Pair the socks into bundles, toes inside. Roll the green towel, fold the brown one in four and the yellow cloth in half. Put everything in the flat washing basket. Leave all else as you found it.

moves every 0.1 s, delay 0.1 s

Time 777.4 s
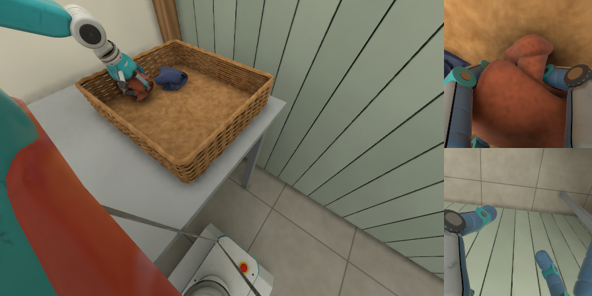C554 R595532263500600500474500597060t500463624i596500609m500536623r408500612e626473197 L425586380514594533464535414042t500529623i526500623m500474623r472500623e381498312 E537554

L498502495501500499500
L498501495501500499500
L499500497
hold
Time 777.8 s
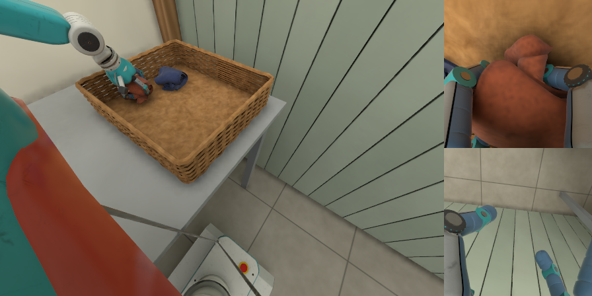C554 R595532263500600500474500597060t500463624i596500609m500536623r408500612e626473197 L424587378514593534464537414042t500529623i526500623m500474623r472500623e380499310 E537554

hold
hold
L500498499500500501500
L500499500499500501500m500499500
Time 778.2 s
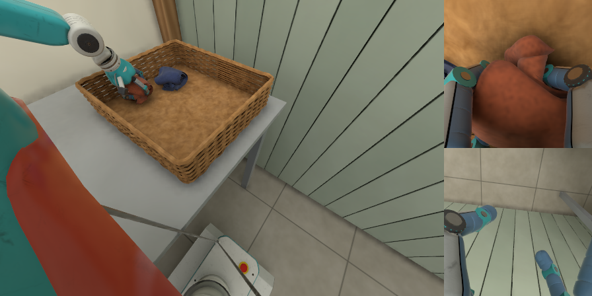C554 R595532263500600500474500597060t500463624i596500609m500536623r408500612e626473197 L424587378515593534464537414042t500529623i526500623m500474623r472500623e380499310 E537554

L500499500498500501500t500506500i507500500m500493500r493500500
L499499500498500501500t500503500i505500500m500495500r496500500
L499499500498500501500t500510500i513500500m500488500r489500500
Lt500502500i505500500m500496500r497500500
